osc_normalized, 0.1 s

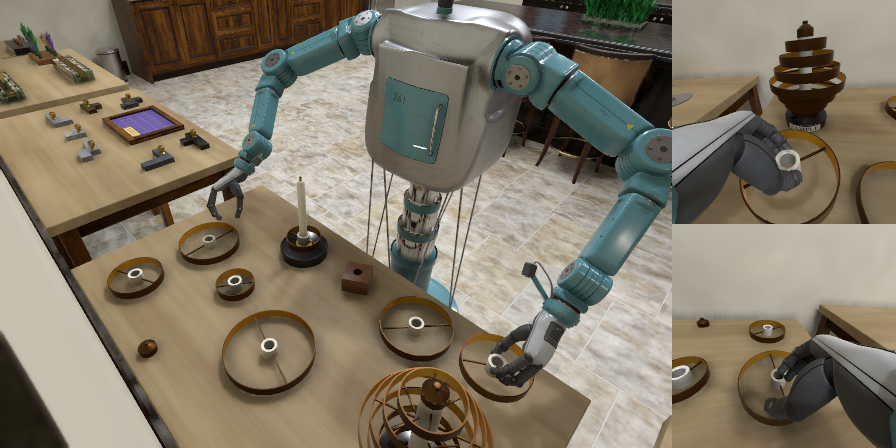R 560 -296 856, 30 45 -84, 83 -55 0, 38, tips 15 20 124, 21 74 125, 4 73 125. L 434 494 859, 30 -48 -83, -85 -52 -1, 28, tips 15 -25 124, 21 -68 125, 4 -69 125. Base. Camera 975 598 1542, -55 -57 -61, -73 69 1

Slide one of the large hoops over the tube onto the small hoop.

[0.023, -0.029, -0.010, 0.004, 0.000, -0.030, 0.20, 0.000, 0.000, 0.000, 0.000, 0.000, 0.000, 0.000, 0.000, 0.000, 0.000, -0.050, 0.017, -0.009, 0.003, -0.015, 0.72, 0.000, 0.000, 0.000, 0.000, 0.000, 0.000, 0.000, 0.000, 0.000, 0.000, 0.000, 0.000]
